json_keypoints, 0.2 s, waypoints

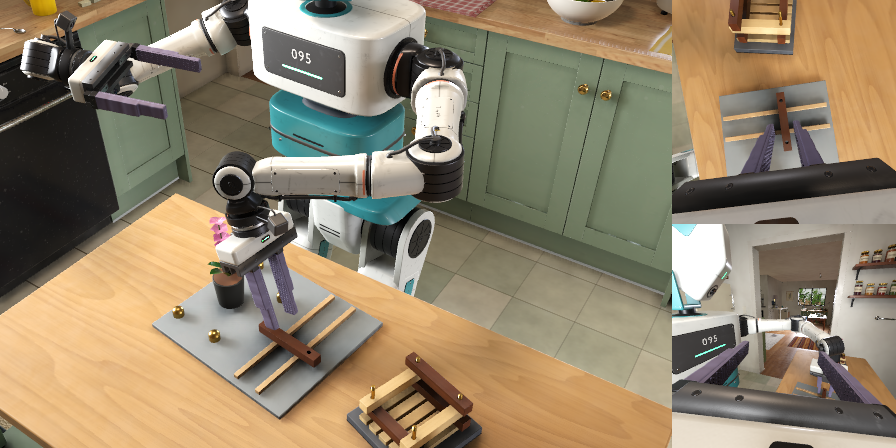R 412 -54 383, -37 93 -7, 93 35 -13, 128. L 501 232 86, 1 29 -96, 100 -5 0, 35. Base. Camera 1130 837 952, -62 -48 -61, -61 80 -1
{"right": {"points": [455.9, -165.2, 391.1, 343.5, -80.1, 392.5, 480.5, -27.6, 372.8]}, "left": {"points": [499.1, 197.2, 200.5, 528.2, 230.5, 85.7, 473.5, 233.3, 85.7]}, "base": [0.0, 0.0, 0.000]}

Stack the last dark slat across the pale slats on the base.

{"right": {"points": [455.7, -165.1, 390.9, 343.3, -80.0, 392.4, 480.2, -27.5, 372.6]}, "left": {"points": [498.9, 199.0, 193.0, 528.0, 232.3, 78.2, 473.4, 235.1, 78.2]}}
